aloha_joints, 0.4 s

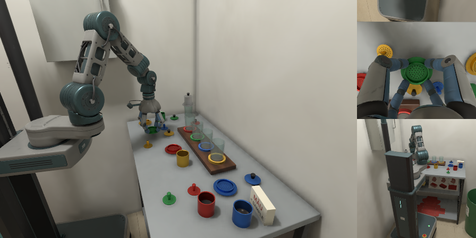R joints 14 -58 21 124 0 35 -10, 454 182 56, 0 0 -100, 59 81 0, 57, tips 0 -37 158, 38 0 157, 0 39 158, -38 0 158. Torso joints 587. Camera 453 -749 486, 14 91 -39, 99 -17 -3
[0.245, -1.004, 0.362, 2.166, -0.001, 0.609, -0.180, 0.36, 0.000, -0.037, 0.158, 0.038, 0.000, 0.157, 0.000, 0.039, 0.158, -0.038, 0.000, 0.158, 0.587]

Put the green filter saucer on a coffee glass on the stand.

[0.294, -0.837, 0.366, 1.923, -0.002, 0.851, -0.395, 0.27, 0.000, -0.025, 0.154, 0.022, 0.000, 0.152, 0.000, 0.022, 0.152, -0.021, 0.000, 0.153, 0.587]
